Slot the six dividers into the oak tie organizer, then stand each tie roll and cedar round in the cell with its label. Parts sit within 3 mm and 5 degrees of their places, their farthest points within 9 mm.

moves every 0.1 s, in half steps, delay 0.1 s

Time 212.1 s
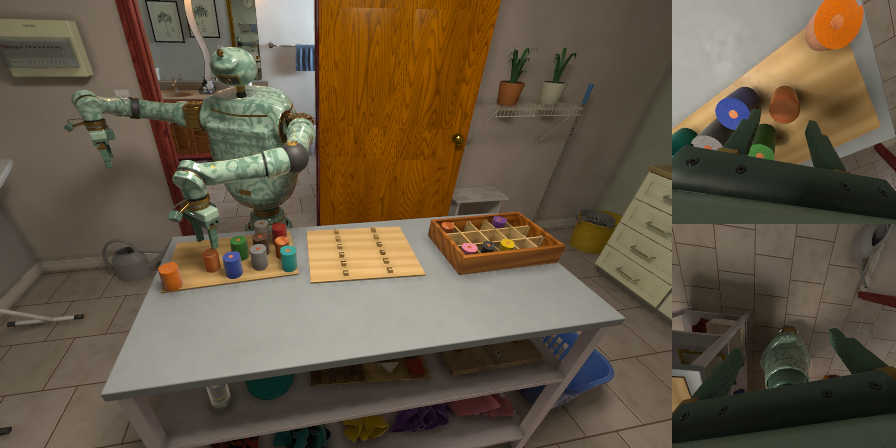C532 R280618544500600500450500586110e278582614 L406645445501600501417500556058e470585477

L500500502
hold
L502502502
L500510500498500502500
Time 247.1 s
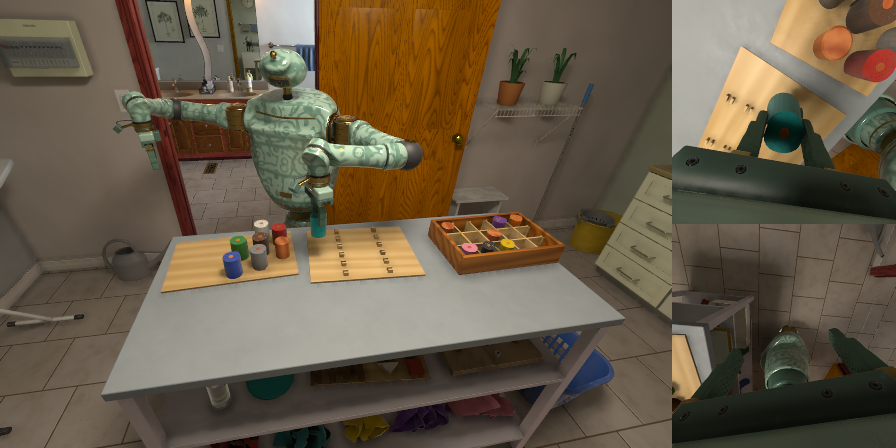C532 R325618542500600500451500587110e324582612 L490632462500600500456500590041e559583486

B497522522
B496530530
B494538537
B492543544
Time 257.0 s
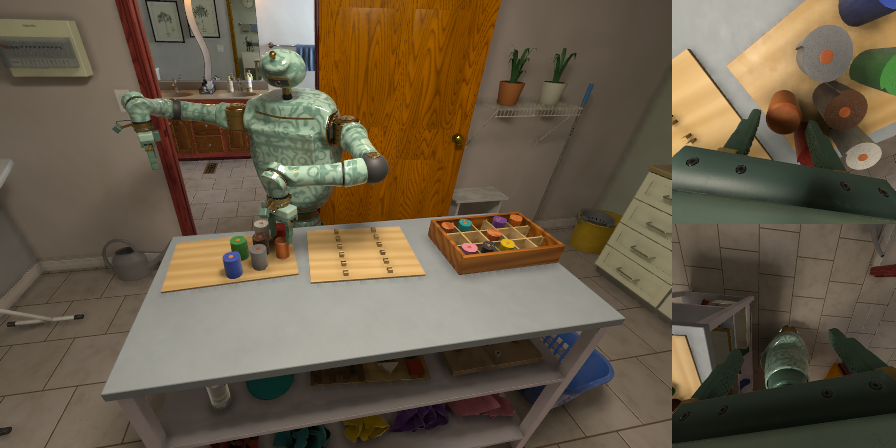C532 R324618543500600500452500588110e324582613 L459652463500600500417500556058e530591473

L500514500
hold
hold
hold
L500500502500500500483
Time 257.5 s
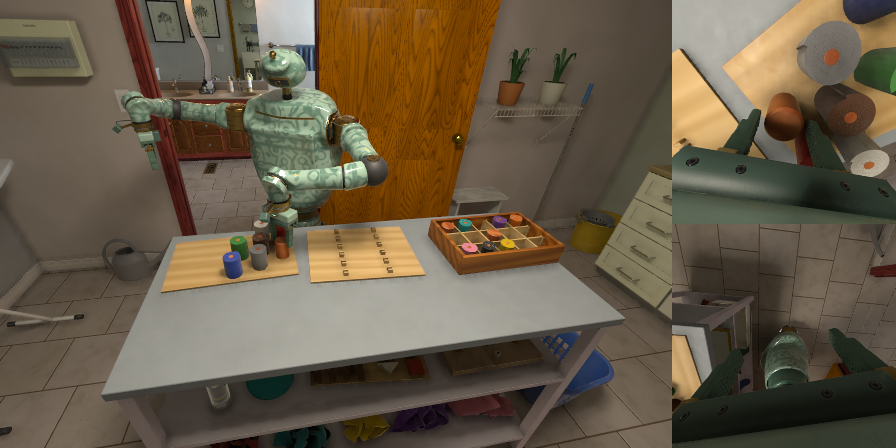C532 R324618543500600500452500588110e324582613 L459654463500600500417500556058e530592473

hold
hold
hold
L500488500
L500466500
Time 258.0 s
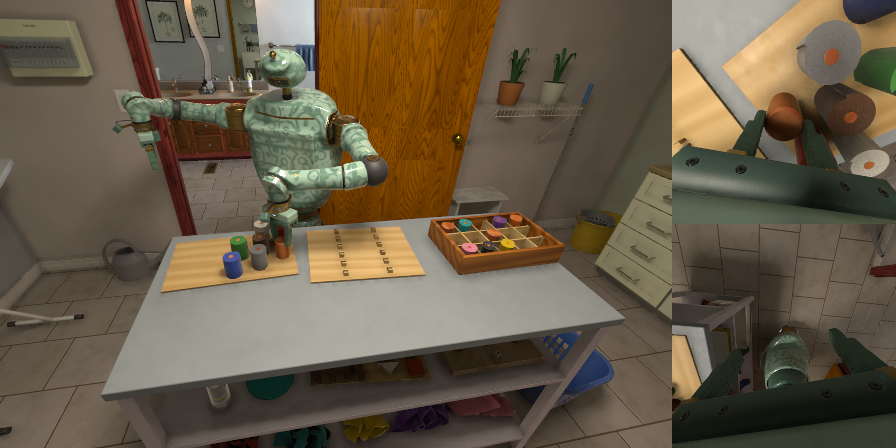C532 R324618543500600500452500588110e324582613 L459654464500600500417500556046e530592473

L502440500
L504418499
L514412491500502500500
L532416476500508500500
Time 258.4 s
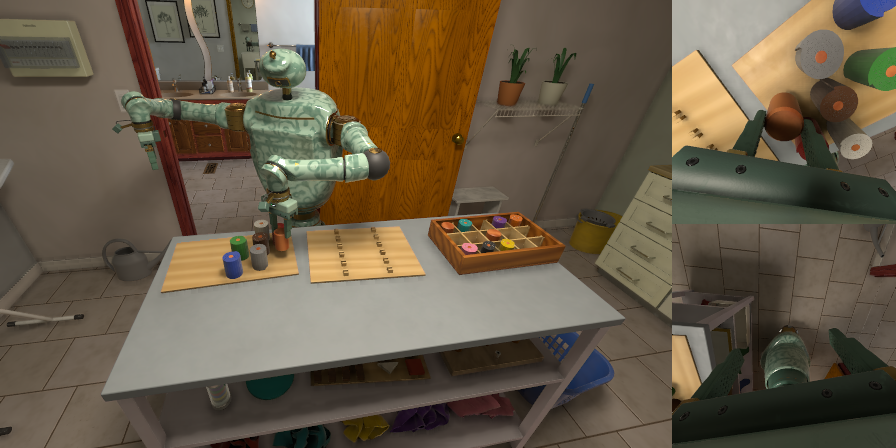C532 R324618543500600500452500588110e324582613 L459640463500600500417500556046e532582473

L554436459502512500500
L572464447502514500500
L580488439500516498500
L582498436498518498500
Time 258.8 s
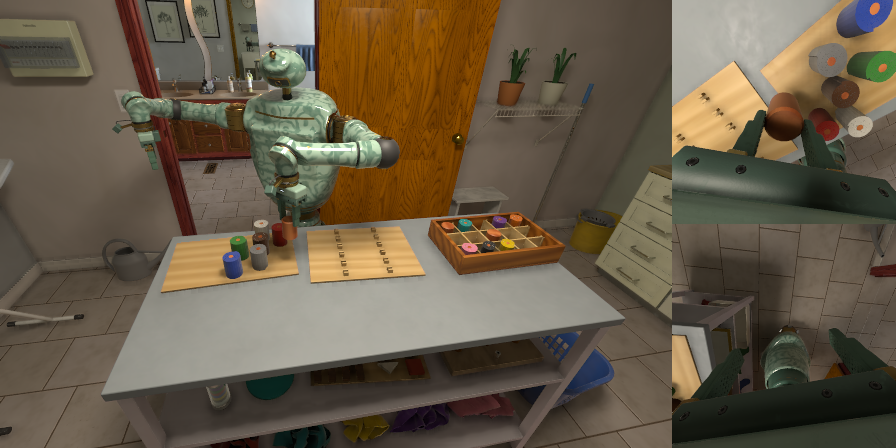C532 R324618543500600500452500588110e324582613 L471629454499600501423499564046e542579477

L584500436498520498500
L584500436500520498500
L584500436500520500500
L584500436500522500500
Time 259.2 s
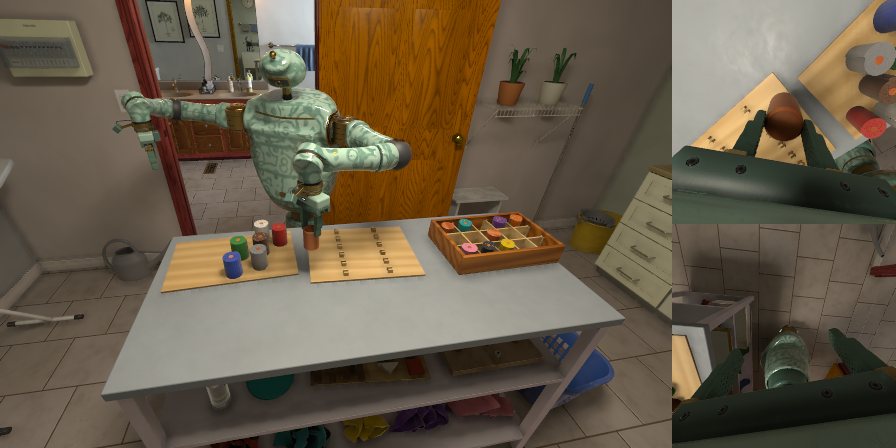C532 R324618543500600500452500588110e324582613 L489630440500600501433499574046e550582480

L582498438498520498500
L584498436498520498500
L582498436498520498500
L582500436500518498500
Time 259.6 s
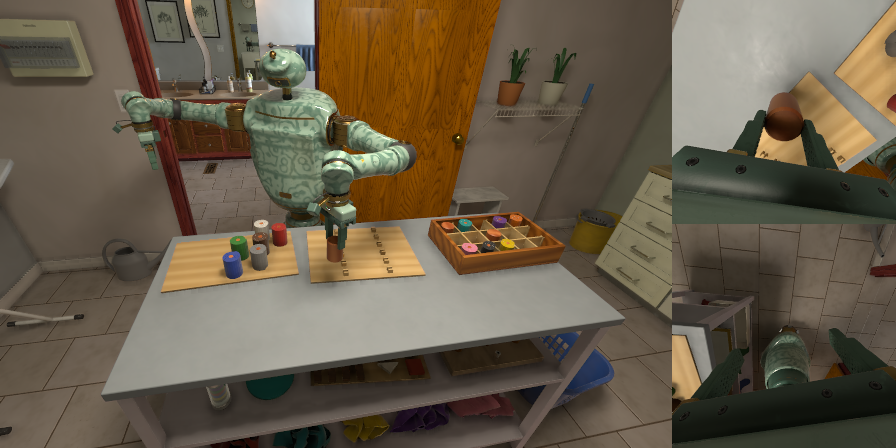C532 R324618543500600500452500588110e324582613 L507629426500600501445499584046e552584482

L574500444500516498500
L565500451498514500500
L552498459498510500500
L542498466
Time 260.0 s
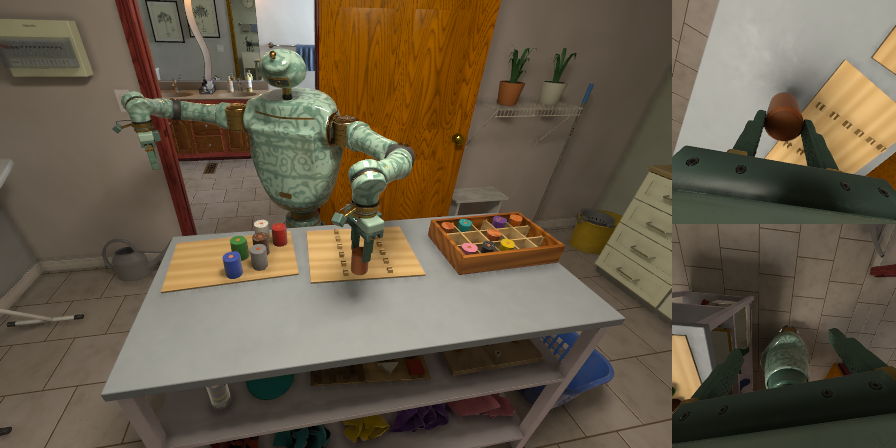C532 R324618543500600500452500588110e324582613 L522630415500600501455499589046e549585480

L528498477498502498500
L510498490
hold
hold
